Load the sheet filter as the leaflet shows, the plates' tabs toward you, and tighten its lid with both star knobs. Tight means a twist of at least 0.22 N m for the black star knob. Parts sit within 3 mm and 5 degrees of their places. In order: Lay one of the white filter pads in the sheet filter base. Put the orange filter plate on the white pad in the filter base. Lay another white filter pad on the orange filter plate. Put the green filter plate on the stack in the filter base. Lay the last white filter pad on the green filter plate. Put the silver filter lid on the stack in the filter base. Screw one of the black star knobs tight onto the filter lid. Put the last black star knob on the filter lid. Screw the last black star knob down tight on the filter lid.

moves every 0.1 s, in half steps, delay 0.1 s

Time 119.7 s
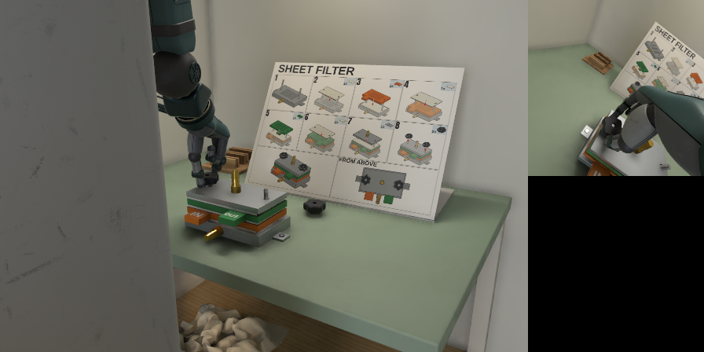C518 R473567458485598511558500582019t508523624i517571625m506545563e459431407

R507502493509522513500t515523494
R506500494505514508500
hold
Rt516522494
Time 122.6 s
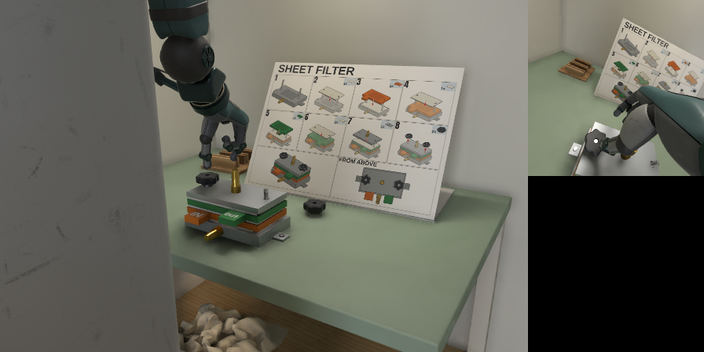C518 R482559460480596522573500568031t514515624i516579625m506544574e462426403

R625520505504526502500
R624538493504526502500
R621550483503524501500
R610558478503522501500
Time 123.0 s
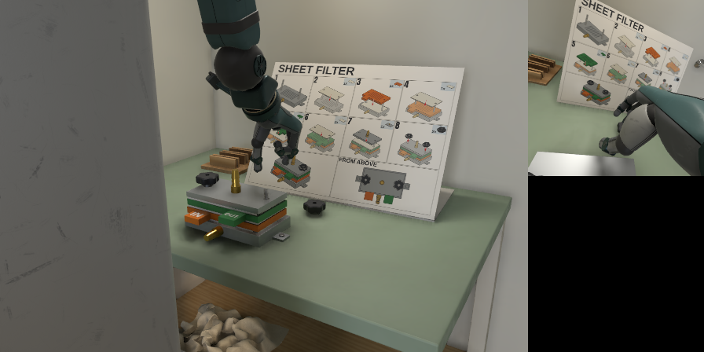C518 R507564462482595527584500554031t514515624i516579625m506544574e473433401

R599560476502518499500
R575548480500514500500
R549532487500508500500
R523516492
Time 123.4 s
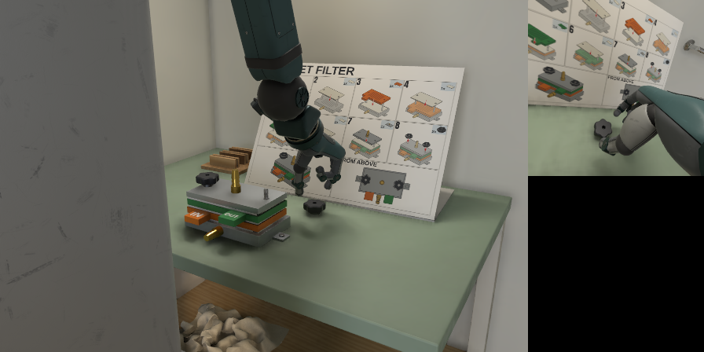C518 R525575458485594530590501544031t514515624i516579625m506544574e483446398

R508506495
hold
hold
hold
hold
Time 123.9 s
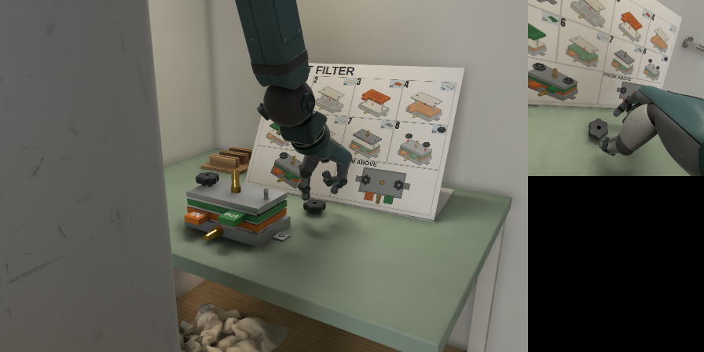C518 R526576458486594530590500544031t514515624i516579625m506544574e485448398

hold
R493510514506502501500
R486524526509504503500
R486538523
R495542510
R499528503
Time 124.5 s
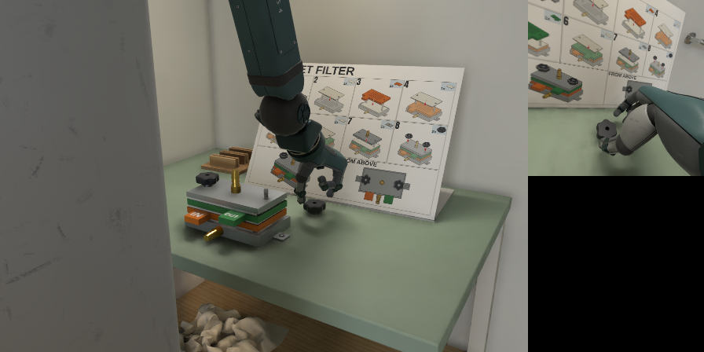C518 R524580461485593533591500542031t514515624i516579625m506544574e484453400

hold
R499500498
hold
hold
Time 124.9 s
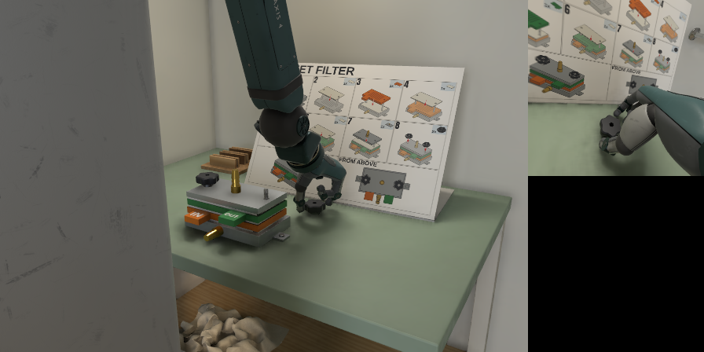C518 R524584462485593534591500542031t514515624i516579625m506544574e484457400

R500500500
Rt501505500i500496500
hold
Ri500496500
Rt500504500i499496500
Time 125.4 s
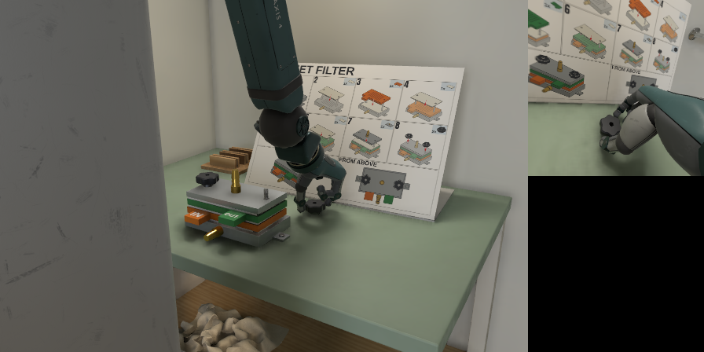C518 R524584461485593534591500542026t515518624i516576625m506544574e484457400

Ri500496500
Rt500499500i500496500
Rt501504500
Rt501510498i501491498m500500497
